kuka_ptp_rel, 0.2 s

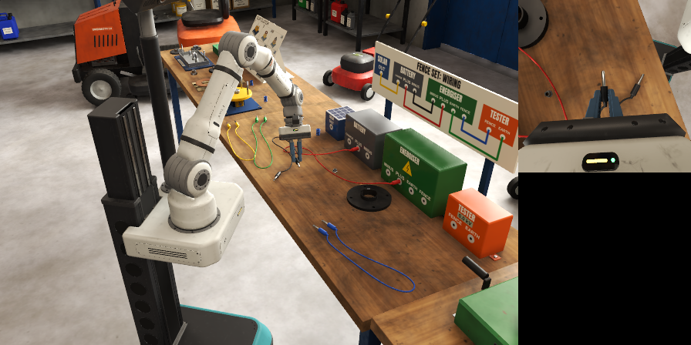R joints -66 35 104 -20 61 147, 308 401 915, 16 -39 -91, -92 -39 1, 13. Torso joints 495. Base. Camera 608 -1095 1801, -24 82 -53, 96 26 -5

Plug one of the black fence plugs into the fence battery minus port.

PTP_REL {A1 0.50, A2 -1.57, A3 0.98, A4 -4.55, A5 -2.88, A6 -9.32}
GRIP(0.0)
